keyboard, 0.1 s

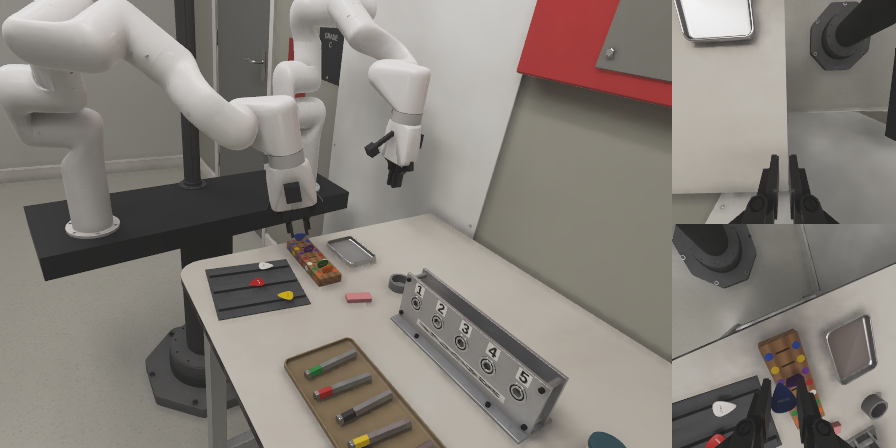R -35 453 847, 22 98 4, 96 -22 17, 25. L 205 398 1062, 0 100 0, -51 0 86, 10. Camera 537, 5 46 88, 99 -11 0

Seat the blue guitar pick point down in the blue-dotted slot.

R> d1 f1 w7 k3 q2 j1 x8
